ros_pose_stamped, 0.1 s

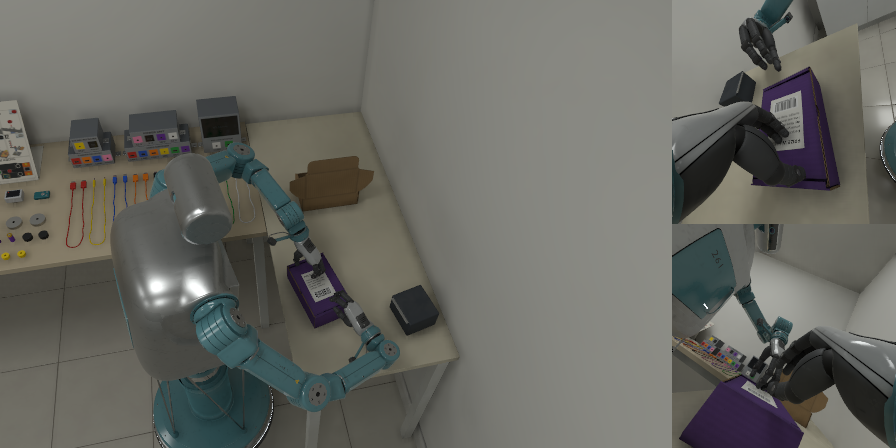R 429 -134 919, -24 84 -49, -1 50 87, 23, tips 15 27 125, 21 65 126, 4 65 125. L 405 43 889, -8 13 -99, -52 84 15, 52, tips 16 -14 125, 21 -82 125, 4 -81 125. Base. Camera -21 -885 2387, 31 55 -78, 90 -42 6
right_pose: {position: {x: 0.4286, y: -0.1340, z: 0.9189}, orientation: {x: 0.066, y: -0.859, z: -0.497, w: 0.100}}
right_gripper: {position: 0.0227}
right_thumb: {thumb_x: 0.0150, thumb_y: 0.0274, thumb_z: 0.1245}
right_index: {index_x: 0.0214, index_y: 0.0649, index_z: 0.1257}
right_middle: {middle_x: 0.0043, middle_y: 0.0651, middle_z: 0.1249}
left_pose: {position: {x: 0.4050, y: 0.0435, z: 0.8886}, orientation: {x: 0.275, y: -0.958, z: -0.073, w: 0.022}}
left_gripper: {position: 0.0519}
left_thumb: {thumb_x: 0.0156, thumb_y: -0.0144, thumb_z: 0.1248}
left_index: {index_x: 0.0213, index_y: -0.0815, index_z: 0.1253}
left_middle: {middle_x: 0.0043, middle_y: -0.0811, middle_z: 0.1253}
base: {forward: 0.0000, left: 0.0000, turn_left: 0.000}

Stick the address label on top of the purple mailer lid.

right_pose: {position: {x: 0.4291, y: -0.1388, z: 0.9216}, orientation: {x: 0.067, y: -0.859, z: -0.497, w: 0.101}}
right_gripper: {position: 0.0226}
right_thumb: {thumb_x: 0.0149, thumb_y: 0.0280, thumb_z: 0.1245}
right_index: {index_x: 0.0214, index_y: 0.0651, index_z: 0.1257}
right_middle: {middle_x: 0.0043, middle_y: 0.0653, middle_z: 0.1244}
left_pose: {position: {x: 0.4043, y: 0.0479, z: 0.8819}, orientation: {x: 0.278, y: -0.957, z: -0.084, w: 0.028}}
left_gripper: {position: 0.0512}
left_thumb: {thumb_x: 0.0155, thumb_y: -0.0150, thumb_z: 0.1248}
left_index: {index_x: 0.0214, index_y: -0.0800, index_z: 0.1258}
left_middle: {middle_x: 0.0034, middle_y: -0.0812, middle_z: 0.1272}
base: {forward: 0.0000, left: 0.0001, turn_left: 0.000}
